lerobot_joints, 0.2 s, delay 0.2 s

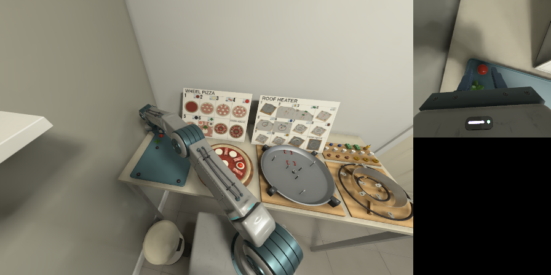R joints -46 67 8 40 -20 57 38, 602 552 41, 31 9 -95, 32 -95 1, 43. Torso joints 541. Base. Head 8 46. Camera 3 162 673, 68 9 -72, 13 -99 0
{"j1.pos": -45.8, "j2.pos": 67.4, "j3.pos": 7.7, "j4.pos": 40.4, "j5.pos": -19.9, "j6.pos": 57.3, "j7.pos": 37.8, "grip.pos": 39, "t1.pos": 540.9, "forward.pos": 0.0, "left.pos": 0.0, "turn_left.pos": 0.0, "pan.pos": 7.6, "tilt.pos": 46.4}

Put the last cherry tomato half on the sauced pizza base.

{"j1.pos": -46.1, "j2.pos": 69.3, "j3.pos": 6.9, "j4.pos": 40.3, "j5.pos": -20.0, "j6.pos": 55.9, "j7.pos": 39.6, "grip.pos": 39, "t1.pos": 541.0, "forward.pos": 0.0, "left.pos": 0.0, "turn_left.pos": 0.0, "pan.pos": 7.7, "tilt.pos": 46.4}
